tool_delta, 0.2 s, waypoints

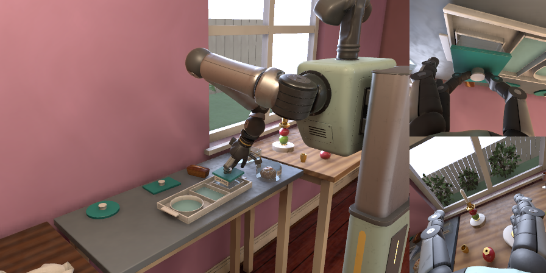R 668 357 1593, -61 7 79, 77 30 56, 126, tips 0 -75 145, 23 74 147, 0 74 147, -23 74 147. L 95 543 1277, -37 87 33, -59 5 -81, 22, tips 0 21 144, 23 -78 146, 0 -19 145, -23 -78 145. Base. Camera 631, 0 30 95, 100 1 0

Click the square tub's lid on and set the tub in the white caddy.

R500500500i500500500m500500500r500500500 L501496510495505503485t500480492i500500500m500530485r500500500 B500500500
